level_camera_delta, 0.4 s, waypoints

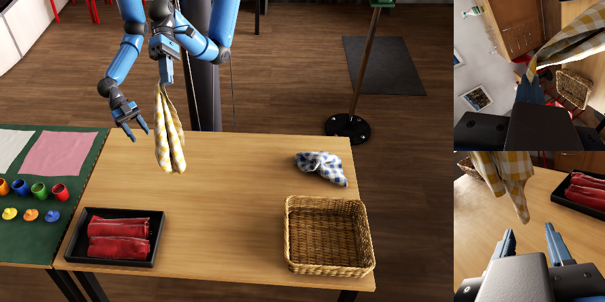R -350 983 1050, 57 45 -69, -77 2 -63, 49. L -197 677 954, 9 54 -84, 42 74 52, 3. Base. Camera 1156, -2 72 70, 100 3 0

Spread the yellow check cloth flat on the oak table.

R522493479508523507500 L492500487500484500497 B500500500
